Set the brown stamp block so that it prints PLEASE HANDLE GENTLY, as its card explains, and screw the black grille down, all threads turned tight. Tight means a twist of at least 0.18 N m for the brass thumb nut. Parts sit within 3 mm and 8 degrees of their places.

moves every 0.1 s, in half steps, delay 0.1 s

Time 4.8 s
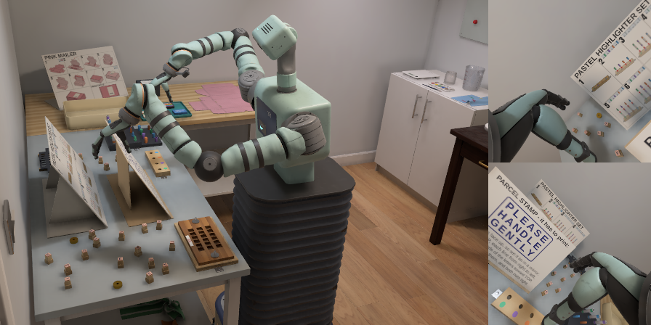C526 R426665723500600501405500469081t513490603i518589604m503590605e503614781 L408666602500600501592500539081t513510603i518411604m503410605e485662583

L505494505 B489441474
B489442475
B489446477
B491454480
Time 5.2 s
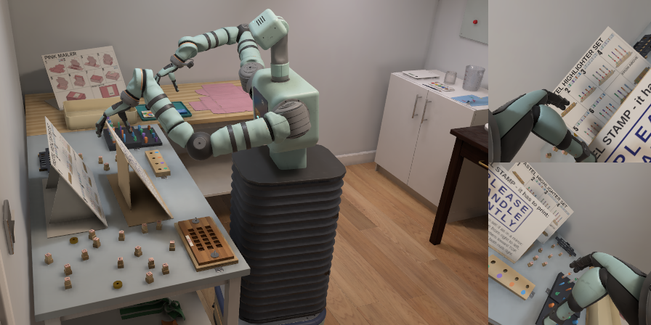C526 R428666760500600500403500476081t513490603i518589604m503590605e510614810 L401665642500600500595500531081t513510603i518411604m503410605e476662613

B493464484
B496475489
B498488495
B503492496
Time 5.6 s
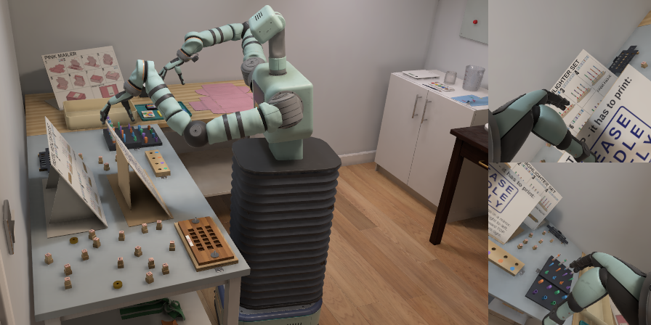C526 R431666783500600500402500481081t513490603i518589604m503590605e514614829 L399665666500600500596500527081t513510603i518411604m503410605e472662633

B510485492
B517474486
B523463481
B528454478
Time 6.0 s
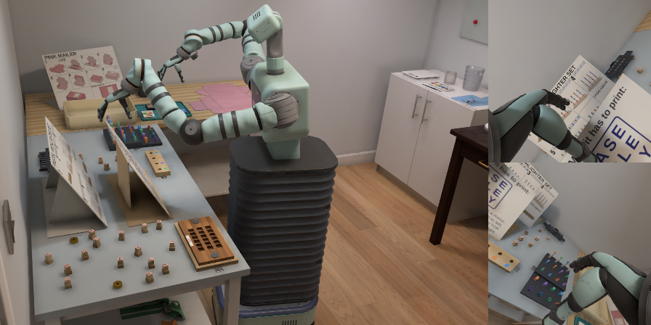C526 R429665789500600501401500483081t513490603i518589604m503590605e512614836 L394665672499600501597500524081t513510603i518411604m503410605e465662642

B530450475
B530449474
B529451476
B526457479
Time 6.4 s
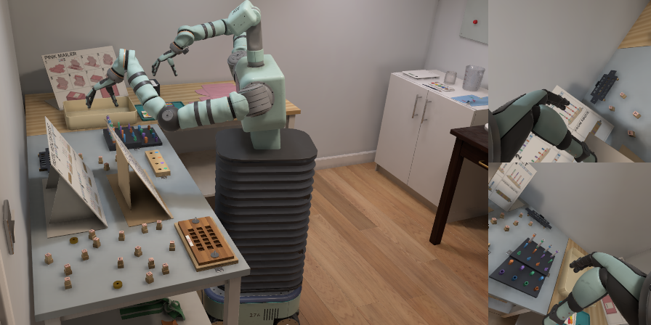C526 R418667820501600499400501491081t513490603i518589604m503590605e506614857 L374666707500600500599500517081t513510603i518411604m503410605e444662667

B521465482
B515475487
B508487493
hold
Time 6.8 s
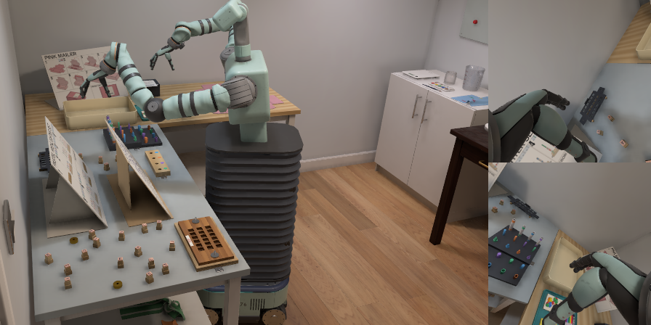C526 R412666841500600499400500496081t513490603i518589604m503590605e503614873 L362666730500600500599500511081t513510603i518411604m503410605e430662686

hold
hold
hold
hold
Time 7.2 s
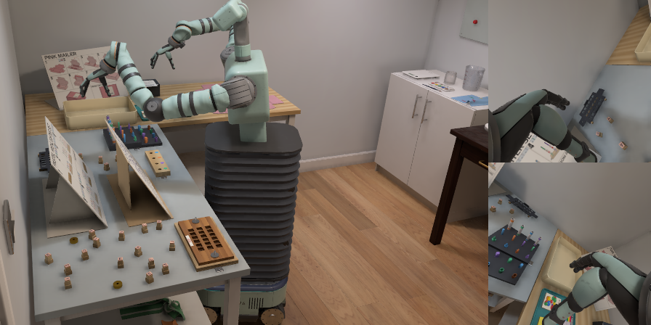C526 R413665840500600500400500496081t513490603i518589604m503590605e503614874 L363665729500600501599500511081t513510603i518411604m503410605e429662688

hold
hold
hold
hold
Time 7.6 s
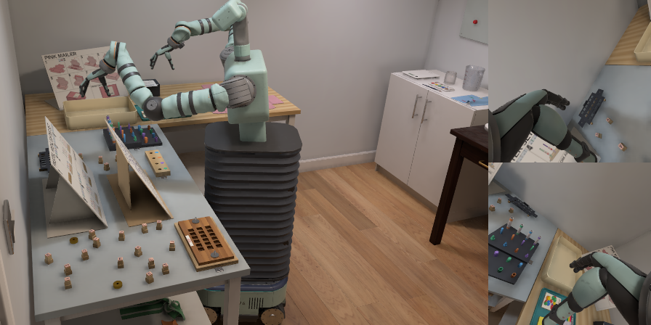C526 R412666841500600500400500497081t513490603i518589604m503590605e503614874 L362666731500600500599500511081t513510603i518411604m503410605e429662688

hold
Lm500501500
Li498500500m500516499
Li497500500m500537488
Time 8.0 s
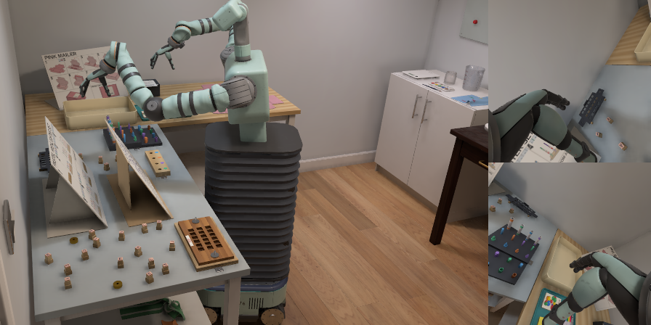C526 R412666841500600500400500496081t513490603i518589604m503590605e503614874 L362665730500600500599500511081t513510603i518411604m503411605e429662688

Li496500500m501546468
Li497500500m502534463
hold
hold
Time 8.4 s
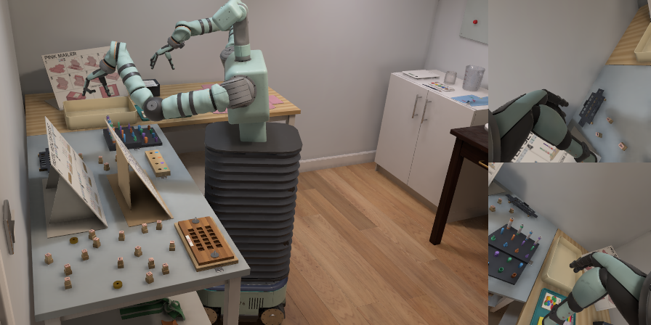C526 R412666841500600500400500496081t513490603i518589604m503590605e503614874 L362665730500600500599500511063t513510603i514411604m504459577e429662688

Lm500501494
Li500501500
L504504498t500494501i500506501
L504516498t500489501i500511501
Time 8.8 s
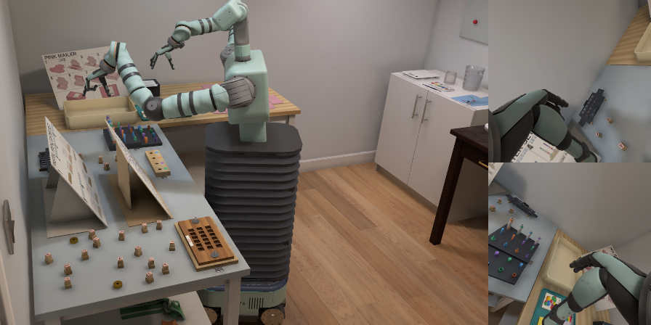C526 R412666841500600500400500496081t513490603i518589604m503590605e503614874 L362666730500600500599500511060t513511603i513412604m505463564e429662688

L502528496t500488501i500511500
L502536496t500488500
L504544496500498500500t500488500i500508499
L504552496t500488500i500511500
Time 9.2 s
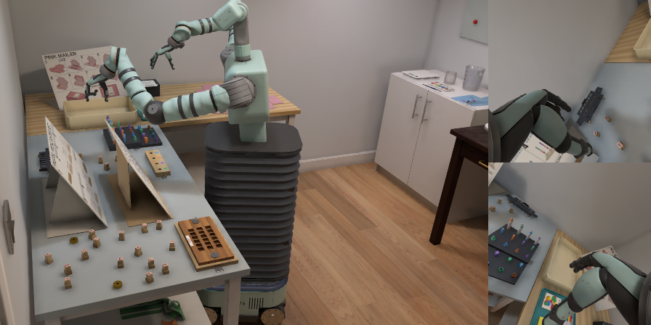C526 R412666841500600500400500496081t513490603i518589604m503590605e503614874 L362672730500600500599500511040t513497605i513426606m505463563e430666687

L501558494t500488500i500512500
L501562494t500490500i500511500
L503566494500498500500t500492500i500505500
L504566496t500498500i500504500
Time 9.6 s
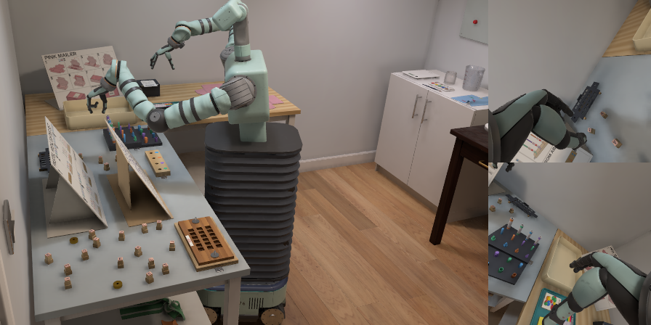C526 R412666841500600500400500496081t513490603i518589604m503590605e503614874 L362685729500600500599500512019t513483605i513439606m505463563e433673684

L502566496t500497500
L501566494t500497499i500505499m500500499
L503566494502498500500t499498500i499501500
L504564496e511518491
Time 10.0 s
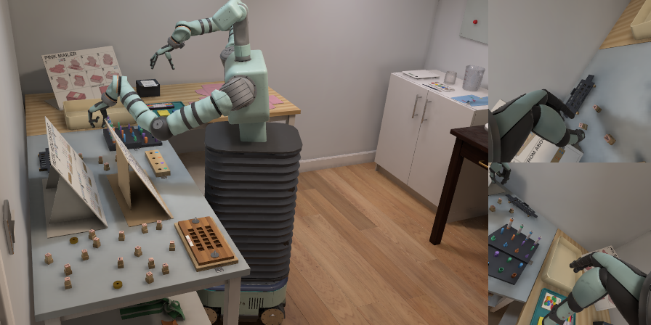C526 R412666841500600500400500496081t513490603i518589604m503590605e503614874 L362701729500600500599500513013t513479605i513444605m505463562e436680682

L504560496
L502556496m500500501
L502552496500498500500
L502546496
